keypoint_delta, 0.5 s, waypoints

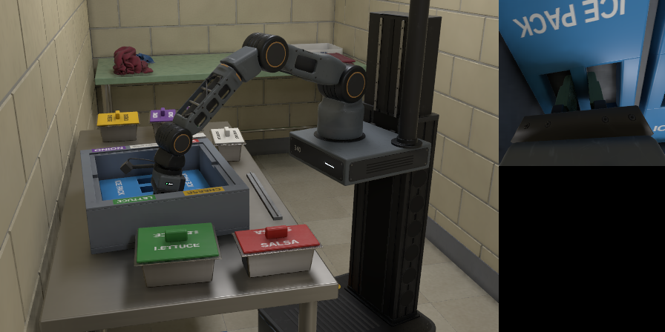R -232 599 1323, -23 97 -8, -30 0 95, 22. Base. Camera 639, 0 34 94, 100 1 0

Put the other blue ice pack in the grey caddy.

R501499500508501474492501528 B500500500
